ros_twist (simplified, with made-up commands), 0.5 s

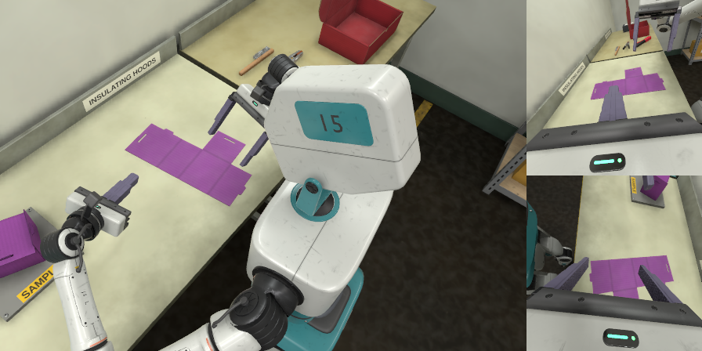R 371 -142 183, 24 54 -81, 97 -22 14, 119. L 495 101 205, 19 -90 -38, -98 -16 -13, 0. Base. Camera -4 467 1077, 22 -53 -82, -85 -51 10

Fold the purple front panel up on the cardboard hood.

right_twist: {linear: {x: -0.006, y: 0.022, z: -0.128}, angular: {x: -0.62, y: -0.07, z: 0.15}}
right_gripper: {position: 0.119}
left_twist: {linear: {x: -0.054, y: -0.171, z: -0.156}, angular: {x: 0.12, y: 0.15, z: -0.11}}
left_gripper: {position: 0.000}
cmd_vel: {linear: {x: 0.000, y: 0.000}, angular: {z: 0.000}}
